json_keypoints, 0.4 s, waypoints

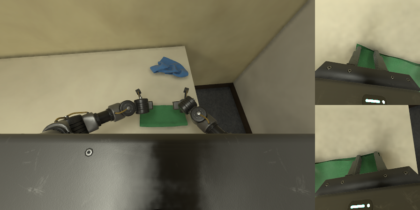R 473 -144 186, 42 3 -91, 8 -100 0, 38. L 467 86 185, 42 4 -91, 9 -100 0, 38. Base. Head 0 66. Camera 110 0 995, 41 0 -91, 0 -100 0
{"right": {"points": [422.4, -147.6, 294.3, 470.9, -114.7, 185.6, 475.7, -172.5, 185.7]}, "left": {"points": [416.6, 81.6, 294.4, 469.2, 57.1, 185.5, 464.2, 114.6, 185.4]}, "base": [0.0, 0.0, 0.000], "head": [0.000, 1.151]}

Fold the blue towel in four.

{"right": {"points": [427.3, -157.4, 326.6, 475.6, -123.3, 218.3, 481.4, -180.9, 218.2]}, "left": {"points": [418.9, 90.3, 327.4, 472.0, 65.8, 218.8, 467.0, 123.3, 218.6]}, "head": [0.001, 1.150]}
